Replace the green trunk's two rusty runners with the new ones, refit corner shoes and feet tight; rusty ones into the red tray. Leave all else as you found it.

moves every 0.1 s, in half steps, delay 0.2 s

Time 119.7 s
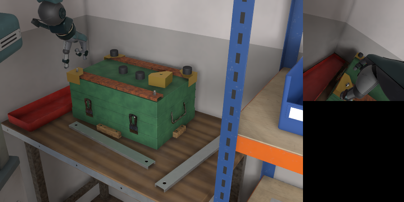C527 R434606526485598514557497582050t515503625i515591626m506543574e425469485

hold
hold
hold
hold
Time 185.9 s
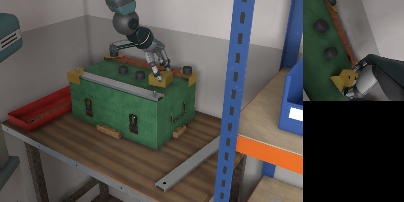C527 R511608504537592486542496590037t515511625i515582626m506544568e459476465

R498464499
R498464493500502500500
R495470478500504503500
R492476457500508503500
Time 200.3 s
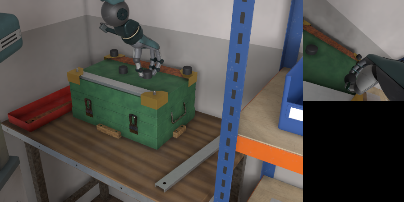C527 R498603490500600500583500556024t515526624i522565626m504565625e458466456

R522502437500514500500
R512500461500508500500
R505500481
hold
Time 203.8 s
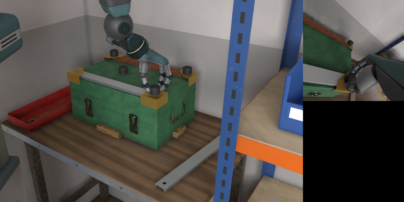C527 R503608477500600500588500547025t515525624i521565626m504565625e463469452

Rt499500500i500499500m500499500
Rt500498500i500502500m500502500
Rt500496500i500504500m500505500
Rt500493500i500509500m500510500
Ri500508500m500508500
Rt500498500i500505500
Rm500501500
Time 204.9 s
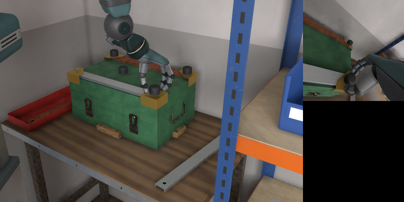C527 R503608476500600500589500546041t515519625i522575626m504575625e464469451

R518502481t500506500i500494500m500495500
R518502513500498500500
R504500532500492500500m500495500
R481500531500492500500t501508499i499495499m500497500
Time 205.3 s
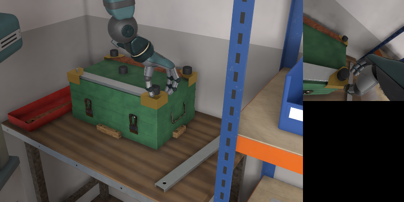C527 R507609473500600500591500542033t515523625i522570626m504571625e465470449

R471498531500490500500t503517496i499489497m500494498
R485498542500490500500t506502500i499500500m500499500
R490498546501490498500t508502500i500504501
R478498542501490498500t509505500
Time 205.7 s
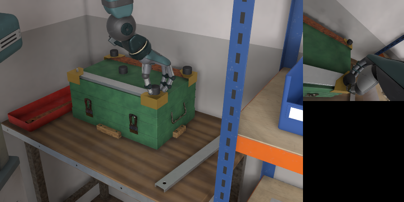C527 R503609479499600499587501549028t509522624i521563624m504566624e463470453

R463500519t505507499m500501500
R464500490t500502500
R486500470500504500500t498500500
R522500461500510500500
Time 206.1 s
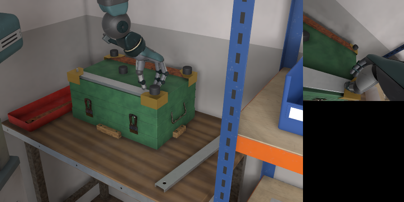C527 R498609483500600500585500553027t518526624i521568625m504568625e461470456

R534502453500514500500
R523502436502516501500
R516500443500514500500t499499500m499496499
R526500467499510502500i500495499m500499500
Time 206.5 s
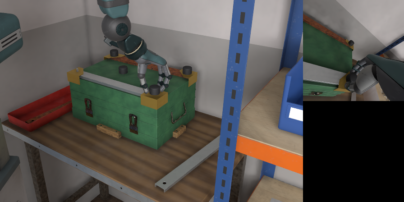C527 R502609474501600500589499545030t516526624i521573626m504569625e464469451

R533500499i500494499
R528502526500498500500i500498500
R508500538500492500500
R480500533500490500500i500501500
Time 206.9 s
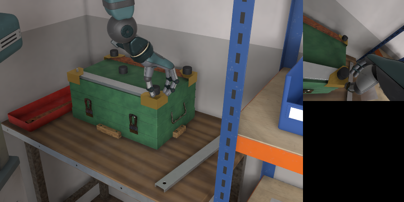C527 R507609473500600500591500542028t515525624i521567625m504568625e465470449

R473498532500490500500t502501500
R486500541500490500500t506503500
R490500543501490498500t507505500
R473498538501490498500t507509499
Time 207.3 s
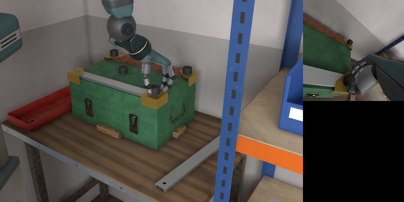C527 R504609479499600499587501549035t511518625i521568625m504568625e463471453

R462500517500492500500t504509499
R464500490500498500500t500503500
R486500470500506500500t498499500
R522500461500512500500
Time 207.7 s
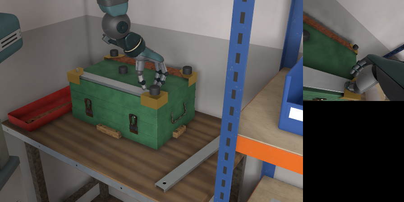C527 R498609483500600500585500553026t518527624i521568625m504568625e461470456

R534500453500514500500
R523502438499516502500
R516500443499514502500m499496499
R526502467500510500500i499495499
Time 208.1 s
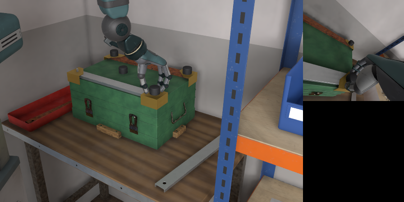C527 R502609474500600500589500545030t516526624i522573626m504569626e464470451

R533502499500504500500i499495499m499500500
R528500526500496500500m500501500
R507498535500492500500i501500500
R480500530500490500500i501501500
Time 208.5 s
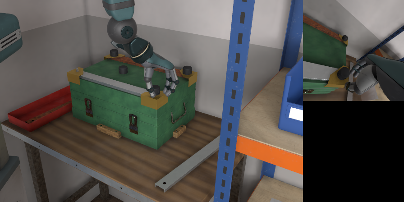C527 R507609473500600500591500542027t516526624i521568625m503568625e465471449

R473500532500490500500
R485500542500490500500t506502500
R488498545500490500500t507504500
R473498538501490498500t507508499
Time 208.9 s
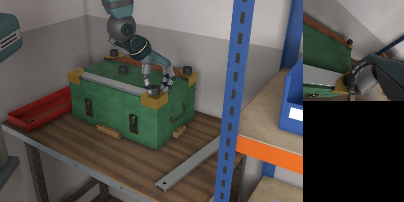C527 R504609479500600499587501549035t511519625i522568625m504569625e463471453

R462500517t504509499
R464500490t500503500
R488500471500504500500t498500500
R522500461500510500500t498498500
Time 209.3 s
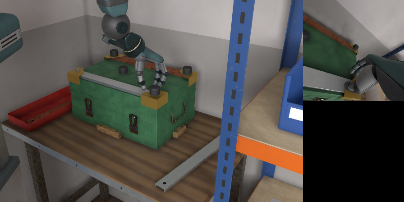C527 R498609483500600500585500553026t518527624i522569625m504569625e461470456

R534502453499516502500t498498500m500499500
R523502438500516503500m500496499
R518500445500514500500m500495499
R526502467500510500500i499495500m500498500
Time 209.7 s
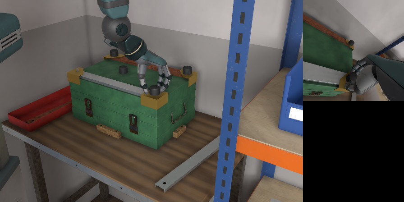C527 R502609474500600500589500545031t515525624i522573626m504569625e464470451

R531502497i499494500m500500501
R528500523499496502500i499498500m500501500
R509500536498492499500
R480500533500490500500i500501500
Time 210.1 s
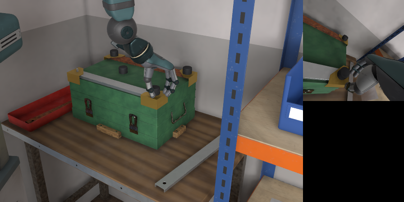C527 R507609473499600500591500542028t515525624i521567626m504568626e466471449

R473500532500490500500
R485498542500490500500t506502500
R488498545501490498500t507504500
R473500538501490498500t508509500
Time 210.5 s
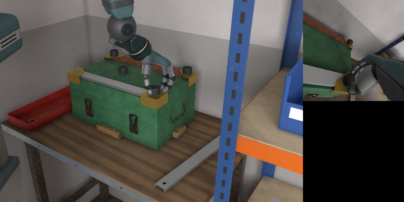C527 R504609479499600499587501549035t510519625i521568625m504568625e464471453

R462500517t504509499
R464500490t500503500
R488500471500506500500t498499500
R522500461500512500500
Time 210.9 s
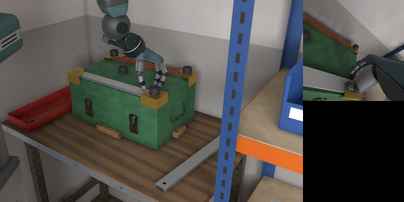C527 R498609483500600500585500553026t518527624i521568625m504568625e461470456

R534500453500514500500
R523502438499516502500t499499500m499496499
R516502443499514502500
R527502465499510502500
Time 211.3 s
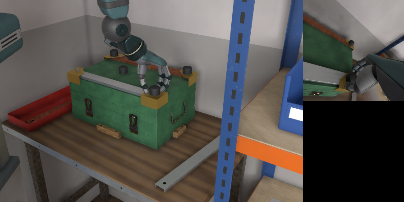C527 R502609475500600500589500545030t516525624i522572626m504569625e464470451

R529500488i500495499
R518500497
R504500498i500499500
Ri500501500
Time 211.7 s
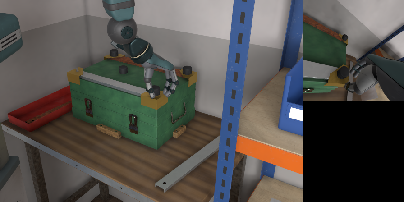C527 R507610470499600500591501541028t515525624i521568625m504568625e466470448

Ri500501500
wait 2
R505500519501496498500
R508500538501494498500
R491500539500492500500m500501500
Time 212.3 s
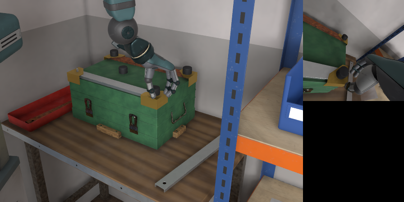C527 R507610470500600500591500541028t515525624i521568625m504568625e466471448

R473500532500490500500
R476500538500490500500t504502500
R491498545500490500500t506504500
R482498543500490500500t507506499
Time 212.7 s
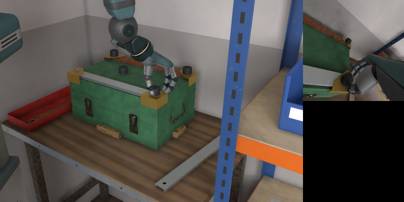C527 R504610477500600500588500547032t511522624i521568625m504569625e464471453

R466500529501490498500t505508499
R461500503t502505499
R473498480500502500500t499500500
R506500465500510500500t498499500
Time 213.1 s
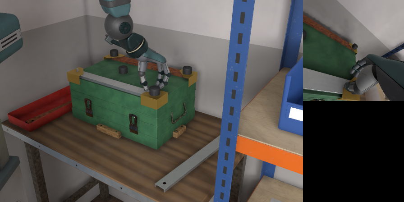C527 R499610484500600500585500553027t517526624i521568625m504569625e461471457

R533502457500514500500
R531502445499516502500m500497500
R517500436499516502500
R520500454499512502500m500496500
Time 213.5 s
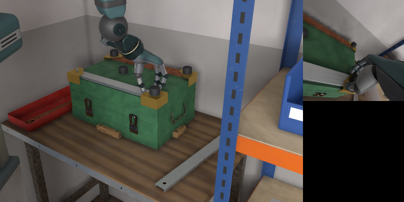C527 R501610478500600500588499548029t516526624i521569625m504572626e464470452

R530502480i499493499m500499499
R531502513500500500500m500501500
R519500534500494500500i500499500m500501500
R493498536500490500500
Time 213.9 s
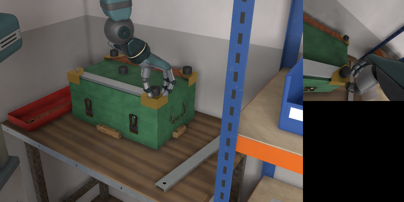C527 R506610471499600500591500542027t516526624i521568625m504567625e466471449

R474498531501490498500
R478498536501490498500
R491498545500490500500t506504500
R482500543500490500500t506506500
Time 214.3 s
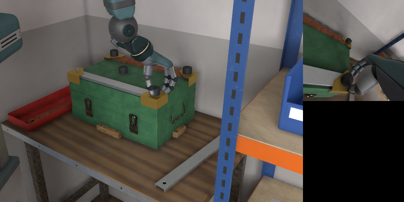C527 R504610477500600500588500547031t511522624i521568625m504568625e464471453

R466500529500490500500t504508500
R461500503500496500500t501504500
R473498480500502500500t499500500
R504500464500508500500
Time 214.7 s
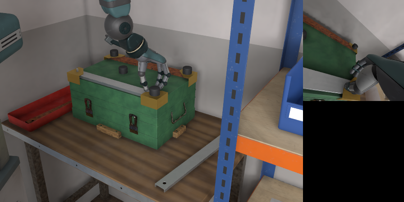C527 R499610484500600499585500553027t517526625i521568625m504568625e461470457

R533500457500514500500
R531502445500516500500t499499500
R517502436500516500500m499495499
R520500454499512502500
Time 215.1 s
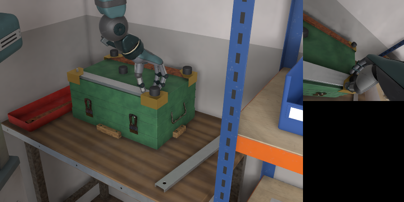C527 R501609478500600500588500548029t516526625i521568625m505572626e464470452

R530502480i499493499m500499500
R531500513500500500500
R519500534500494500500i500499500
R493500536500492500500i500501500
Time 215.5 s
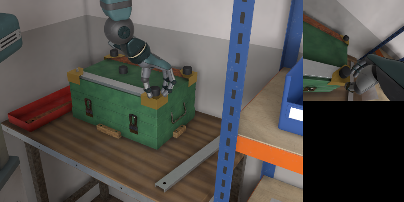C527 R506610471500600500591500542028t515525625i521568625m504568625e466471449

R474500531500490500500
R478498536501490498500t505502500
R491498545501490498500t506504500
R482498543500490500500t506506499
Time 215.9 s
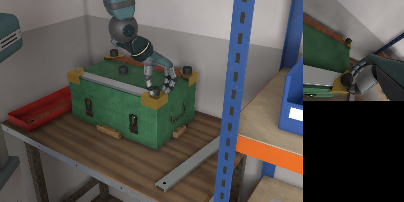C527 R504610477499600500588501547031t511522625i521568625m504568625e464471453

R466500529500490500500t504509499
R459500502t501505499
R473498480500502500500t499500500
R506500465502510501500
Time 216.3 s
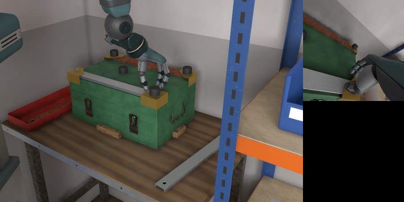C527 R499610484500600500585500553027t517527624i521568625m504568625e461470457

R533502457500514500500t499492500i500506500m500506500
R532502443500516500500t499491500i500507500m499508499
R518500435500516500500i500506500m499506499
R522498456500512500500m500503500
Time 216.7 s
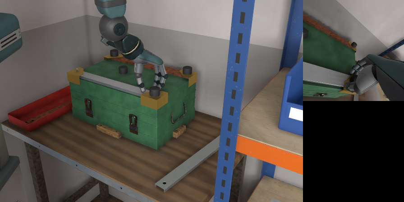C527 R501610478500600500588500548034t516523624i521572625m505573626e464470452

R531500485498504499500
R522502505493492496500m500499500
R504502511490480494500m500499500
R493500515488474490500
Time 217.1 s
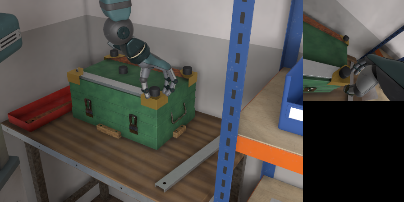C527 R506610471501600500591500542044t515518624i521576625m504577625e466471449

R489500517486472488500
R489500517485472490500
R490500518485472490500
R489500517486472488500
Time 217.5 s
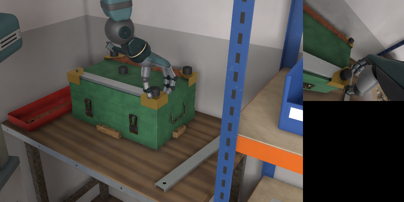C527 R505610473508599491581499558044t515518624i521576625m504576625e465471451

R487502518486472488500
R489502517488476490500
R491500514491480492500
R494500508494488495500
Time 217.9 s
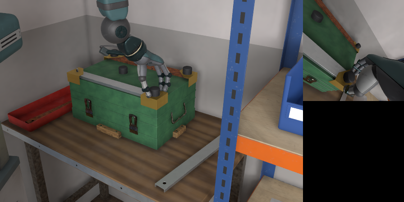C527 R503610476519597484567499574044t515518624i521576625m504576625e463471454

R497500503
hold
hold
hold
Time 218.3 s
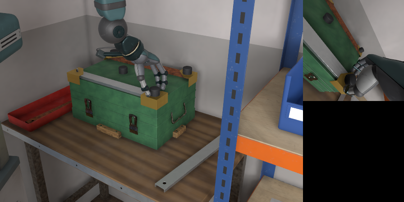C527 R502610478523596482562500579044t515518624i521576625m504576625e463471455

Rt500501500m500499500
R500500497t500505500i500495500m500495500
Rm500495500
Rt500504500i500495500m500495500
Rt500503500i500495500m500495500
Rt500503500i500495500m500495500
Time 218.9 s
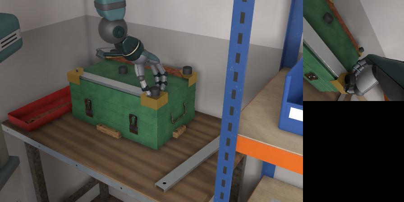C527 R502610477523596482562500578035t515522624i521572625m504572625e463471455

Rt500504500i500495500m500495500
Rt500504500i500495500m500495500
Rt500499500i500495500m500495500
Rt500501500i500499500m500499500
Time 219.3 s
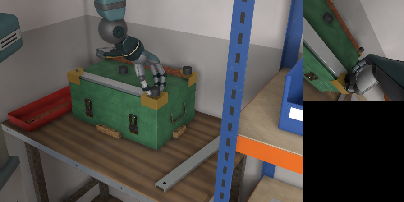C527 R502610477523596482562500578027t515524624i521566626m504566626e463471455

Rt501512497i500494498m500497498
Rt502522494i499488496m500494497
Rt503527491i499484494m500491496
R501500498502502501500
R503498500507512504500t503526492i499483494m501491496
R504498498512520507500
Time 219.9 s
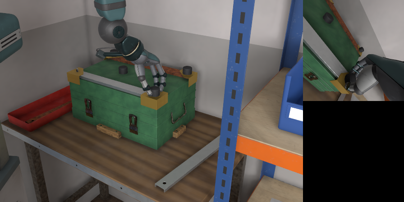C527 R502610477523596482562500578024t515526624i521564625m504564625e463471455

R504498498516526509500
R503498497518526510500
R504498495518528510500
R504498495518528510500t507526492i499485495
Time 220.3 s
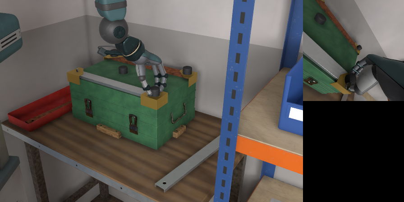C527 R502610477515598488573497568023t512526624i521563625m505565625e464471454

R505498494518528510500
R505498494518528510500
R504498495518528510500
R504498495518528510500t508526492i499484494
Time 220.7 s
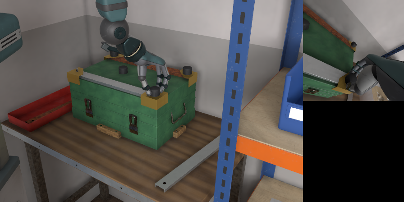C527 R502610477506600498585496553023t512526624i521564625m505565625e464472453

R504498495519528508500
R504498495519528508500
R502498494519528508500
R502498494518528510500
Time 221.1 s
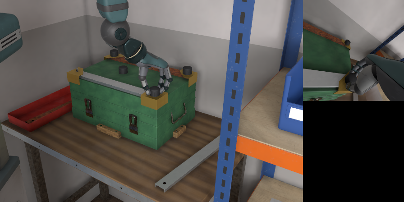C527 R502610477500599511594496535022t514526624i522563625m505564625e465472452

R502498494516526509500
R502498494515522507500
R501498496510514503500t508526491
R501498496
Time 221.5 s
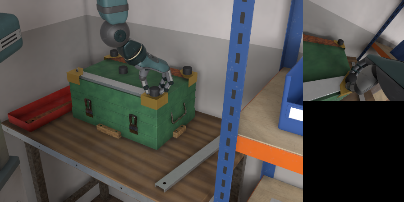C527 R503610477497597523599499517022t513527624i522563625m505565624e466472451

hold
hold
R500500500500500500500
Rt509526491m499491498
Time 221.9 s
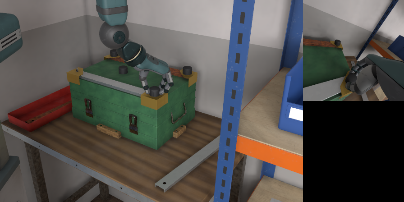C527 R503610477497597526599500513022t513527624i522563625m505565624e466473451

hold
hold
R500500500500500500500
hold
hold
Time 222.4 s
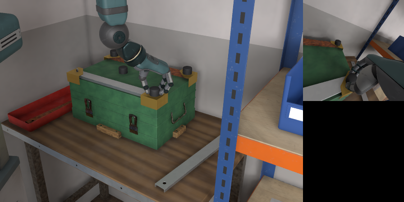C527 R503610477497597525599500514022t514527624i522562625m503565625e466473451

hold
R501498498494492498500t507518495i499489497m501494499
R501498498485480493500t502505499i500497499m500498500
R500496500482472490500t499499500i500501500m500501500
R499498502481470489500t498497500i500503500m500504500
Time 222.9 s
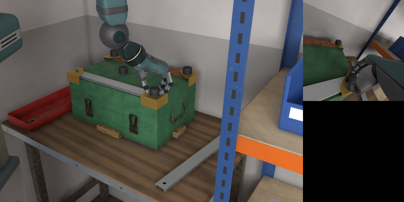C527 R503610477497598522598499519022t515527624i522563625m504565625e466472451

R497498503481470489500t498496500i500506500m500506500
R497498503479470490500t499495500i499508500m500507500
R497500503479470490500
R499500504479468488500t501499500
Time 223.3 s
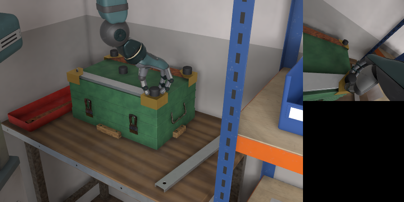C527 R502610477502600508592495539032t514522624i522568626m503569625e465472452

R496500505479468488500m501501500
R496500505481470489500
R496500505481470489500
R497502503481470489500
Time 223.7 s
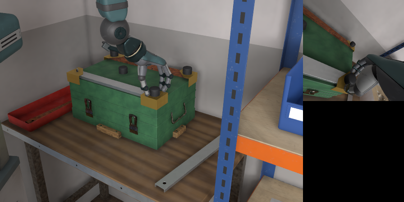C527 R502610477510599494580496560038t515520624i521573626m504573625e464471453

R497502503482472490500
R497500503484476491500
R499500502491486495500
R497500500497494497500
